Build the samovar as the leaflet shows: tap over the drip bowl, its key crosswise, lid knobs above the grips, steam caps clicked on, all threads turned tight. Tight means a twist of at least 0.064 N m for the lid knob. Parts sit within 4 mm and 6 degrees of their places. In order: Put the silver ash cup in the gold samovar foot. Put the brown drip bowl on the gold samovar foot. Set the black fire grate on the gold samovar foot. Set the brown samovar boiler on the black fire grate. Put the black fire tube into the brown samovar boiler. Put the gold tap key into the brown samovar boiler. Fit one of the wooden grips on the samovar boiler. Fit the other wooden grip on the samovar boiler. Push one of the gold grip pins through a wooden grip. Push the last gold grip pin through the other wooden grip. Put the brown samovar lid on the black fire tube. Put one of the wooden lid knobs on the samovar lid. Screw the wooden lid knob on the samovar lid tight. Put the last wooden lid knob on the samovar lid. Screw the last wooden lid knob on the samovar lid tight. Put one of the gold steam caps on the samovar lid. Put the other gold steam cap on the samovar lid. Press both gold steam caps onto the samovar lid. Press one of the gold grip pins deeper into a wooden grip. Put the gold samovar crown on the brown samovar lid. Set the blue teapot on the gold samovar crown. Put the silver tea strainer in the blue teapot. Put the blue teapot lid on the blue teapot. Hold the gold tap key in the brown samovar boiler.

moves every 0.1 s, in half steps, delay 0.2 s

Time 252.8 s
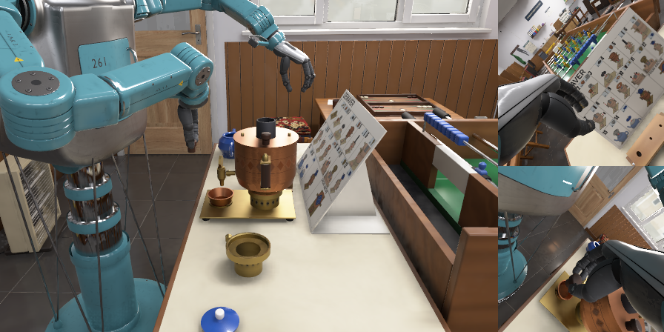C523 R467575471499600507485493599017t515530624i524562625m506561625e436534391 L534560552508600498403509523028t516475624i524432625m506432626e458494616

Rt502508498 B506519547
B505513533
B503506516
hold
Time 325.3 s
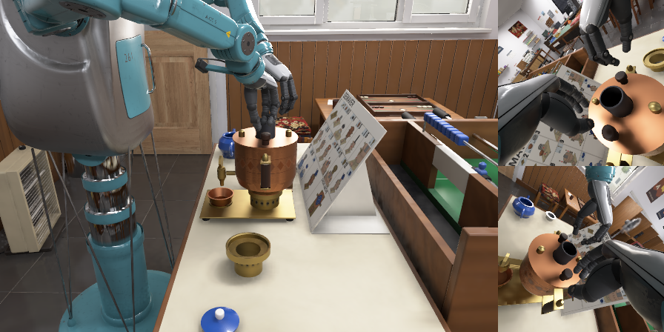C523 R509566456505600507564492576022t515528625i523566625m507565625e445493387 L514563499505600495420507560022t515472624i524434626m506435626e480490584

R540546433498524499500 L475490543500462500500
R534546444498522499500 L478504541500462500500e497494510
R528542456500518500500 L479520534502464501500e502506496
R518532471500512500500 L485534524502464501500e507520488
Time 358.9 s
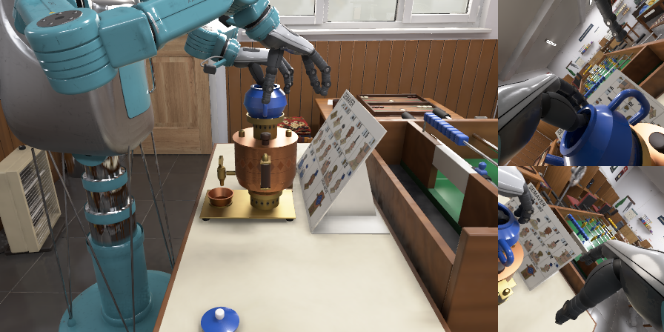C523 R520542438508600503595491530096t515488623i524603625m506606626e439514384 L517550484550586507413549505020t514469624i524434625m505435625e479516555

Lt501503500
hold
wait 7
L490478502
L480454503
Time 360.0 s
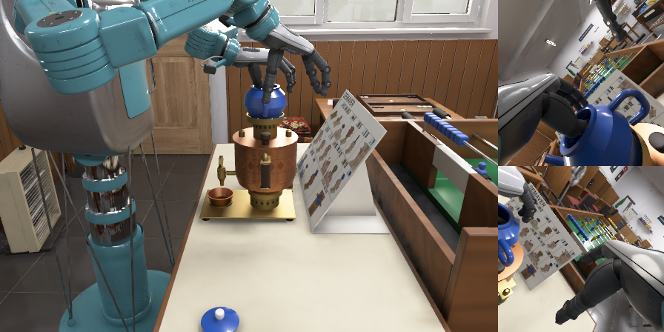C523 R520542438508600503595491530096t515488623i524603625m506606626e439514384 L517550484550586507413549505026t515474624i524433625m506432625e479516555

L474436502
L474432502e506462494
L484434501e506448494
L496444500e505446496
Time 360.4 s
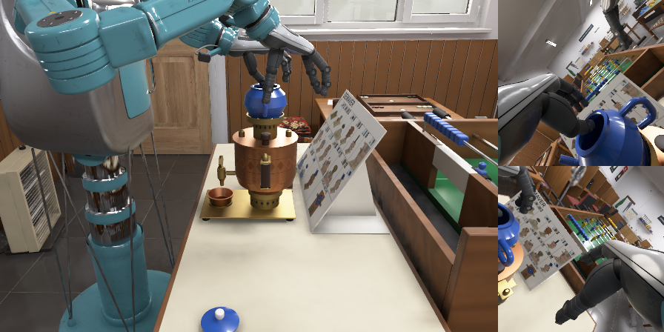C523 R520542439508600503595491530096t515488623i524603625m506606626e440515384 L513540484550586507413550505026t515474624i524433625m506432625e480511554

L501466498e502464496
hold
hold
L500500500
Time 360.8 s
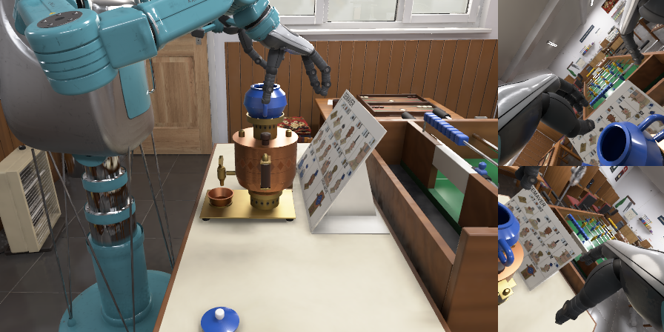C523 R520542438508600503595491530096t515488623i524603625m506606626e440515384 L512531484550586507413549505026t515474624i524433625m506432625e481503554

hold
Lt500502500i500497501m500501499
Lt499510502i498487503m499511492
Lt500523502i497476502m499522475
Lt500531499i494472499m500521461
Lt501526497i495478497m501511465
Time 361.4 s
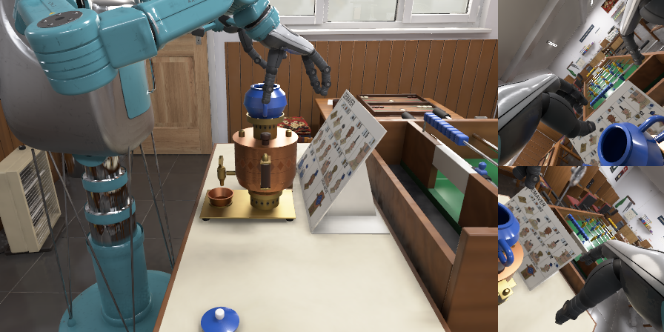C523 R520542438508600503595491530096t515488623i524603625m506606626e440515384 L512531484550586507413549505037t515484626i523419628m505445615e481503554

Lt500517497i494485497m501503478
Lm500501491
Li498497499m500501494
Lt500501500m500500496
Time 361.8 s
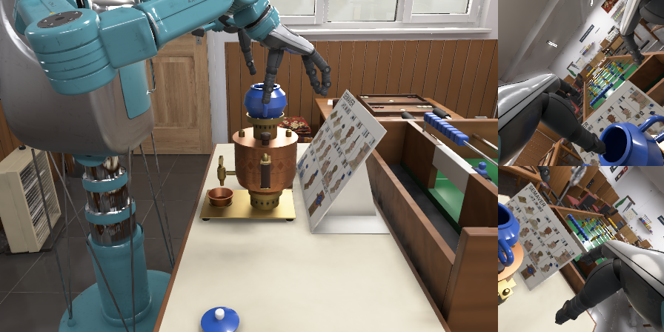C523 R520542438508600503595491530096t515488623i524603625m506606626e440515384 L512531484550586507413549505070t515511623i516395624m506457578e481503554

hold
L500500504t500498501i500503501
L503500524499500502500t500494501i500505501
L506500548500502504500
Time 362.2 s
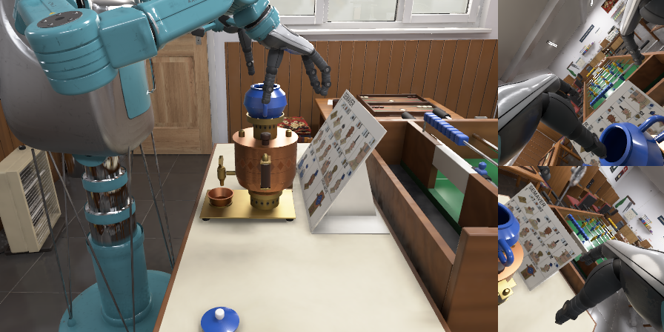C523 R520542438508600503595491530096t515488623i524603625m506606626e440515384 L512531484550586507413549506071t515512623i515395624m506457575e481503554

L508504574500502509500t500495501i500504501
L509510591499504511500t500495501i500506501m500500499e503504597
L509522598499504511500t500499500i500502500e496508611
L509534598499504511500e487516611
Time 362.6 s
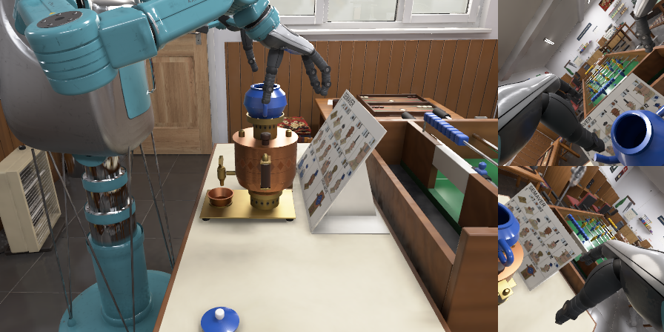C523 R520542438508600503595491530096t515488623i524603625m506606626e440515384 L513532498545589505411545507060t515505625i515402626m506457574e482504570

L508546595498502512500e477522608
L509554593500502513500m500500501
L509558589501504512500
L509564586499504511500
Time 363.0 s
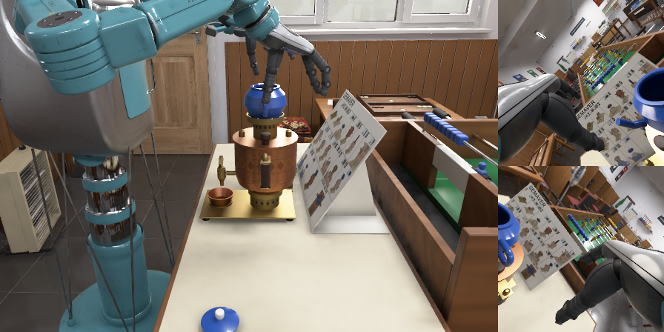C523 R520542438508600503595491530096t515488623i524603625m506606626e439514384 L515541518538592503408538509060t515505624i515402625m506457574e478509593

L508566583499504511500
L509568582501504512500e448514581
L509570582500504513500e445508573
L509570582498504512500e444508568
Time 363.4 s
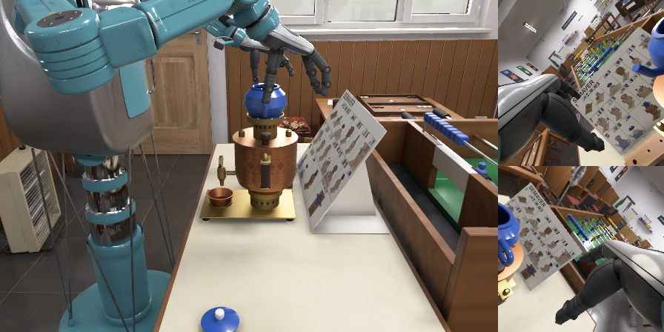C523 R520542439508600503595491530096t515488623i524603625m506606626e439514384 L517555536531595502405530512060t515505624i515402625m506457575e468514611

L507568581499504511500
L507568581499504511500
L508566583499504511500
L507566585501504512500
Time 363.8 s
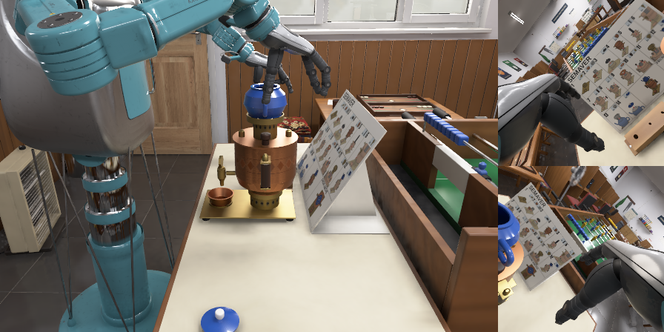C523 R520542439508600503595491530096t515488623i524603625m506606626e440515384 L518569553522597501404522515060t515505624i515402625m506457575e456515624

L509564586501504512500
L510562587499504511500e465492524
L509558589499504511500
L509556591499504511500
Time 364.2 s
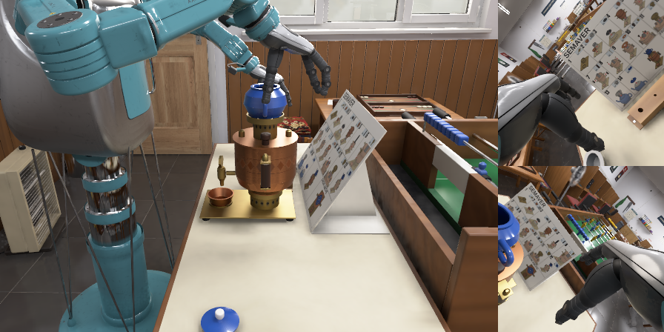C523 R520542438508600503595491530096t515488623i524603625m506606626e440515384 L520583572514599500403514518060t515505624i515402625m506457575e447515631

L507558590500502513500
L510560584501502512500
L507570567502504510500
L504578548500504509500
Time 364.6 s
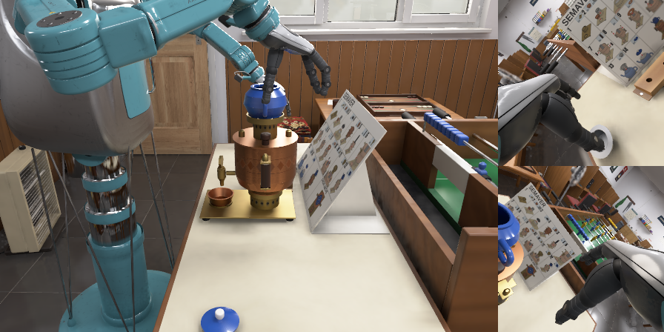C523 R520542439508600503595491530096t515488623i524603625m506606626e439514384 L522596590505600500402505520060t515505624i515402625m506457575e443515633

L502572526501502507500
L502558508500502504500
L500534500
hold
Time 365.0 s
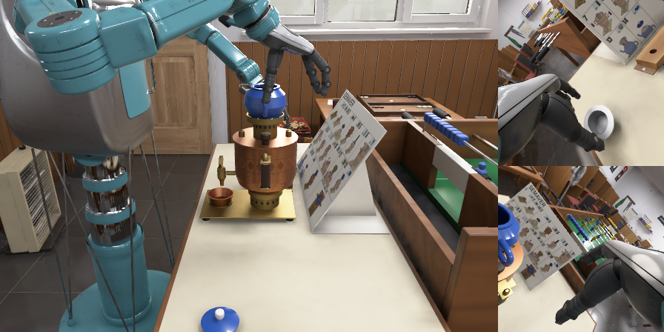C523 R520542438508600503595491530096t515488623i524603625m506606626e440514384 L522612597500600499403500522060t515505624i515402625m506457575e447520630

hold
L500500500
hold
hold
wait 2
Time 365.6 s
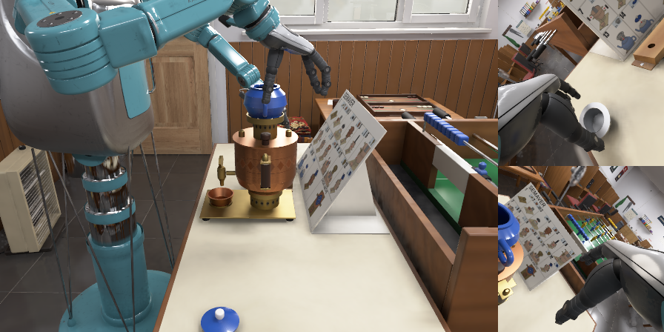C523 R520542438508600503595491530096t515488623i524603625m506606626e440514384 L522612597500600500403500522060t515505624i515402625m506457575e447520629

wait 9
L503504504502498501500
L504510509502496501500
L503518506
L501526503e509510491
L500530500
L500530500
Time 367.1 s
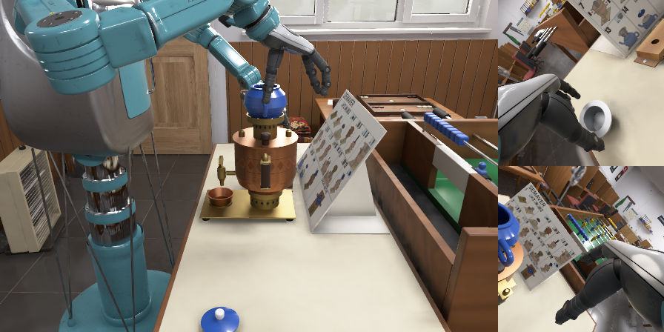C523 R520542438508600503595491530096t515488623i524603625m506606626e440515384 L523615598499600500402499520060t515505624i515402625m506457575e449522628

L500524500
L500518500
L500510500
L500506500
